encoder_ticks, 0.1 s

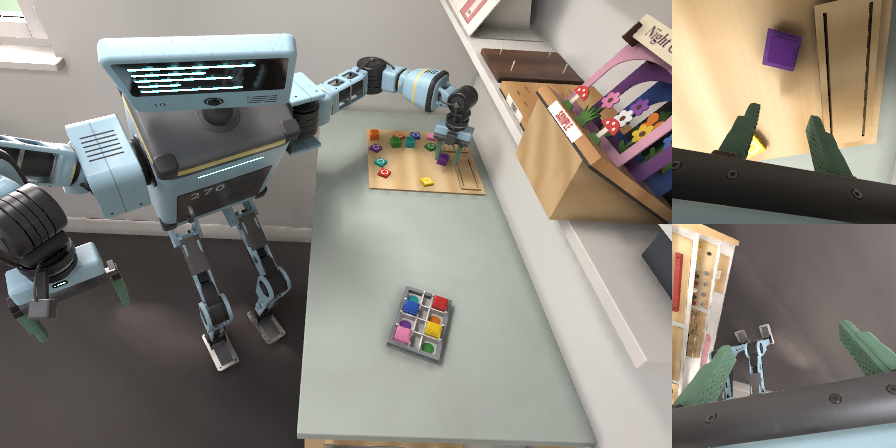R joints 12 130 34 98 128 -91 28, 466 -372 270, 0 0 -100, 0 -100 0, 110. L joints 118 112 -84 93 -88 92 -78, 264 698 69, 0 0 -100, 86 51 0, 50. Torso joints 320. Base. Camera 982 -276 856, -57 43 -70, 56 83 5
2181,3531,2433,3167,3501,1018,2365,110,3396,3323,1097,3110,1044,3095,1159,50,320,0,0,2048

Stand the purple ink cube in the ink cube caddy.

2178,3531,2432,3169,3500,1022,2366,110,3414,3348,1068,3049,1038,3086,1069,50,323,0,0,2048
